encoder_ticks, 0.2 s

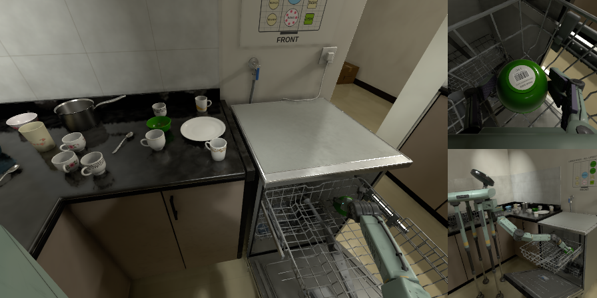R joints 52 63 -91 65 48 -34 -156, 972 -162 599, 72 2 -69, 3 -100 0, 95. Torso joints 605. Base. Head 32 39. Camera 229 45 1346, 66 41 -63, 52 -85 0
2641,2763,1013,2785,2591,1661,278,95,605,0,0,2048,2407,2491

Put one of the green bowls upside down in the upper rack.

2630,2754,1013,2766,2586,1675,277,92,605,0,0,2048,2407,2491
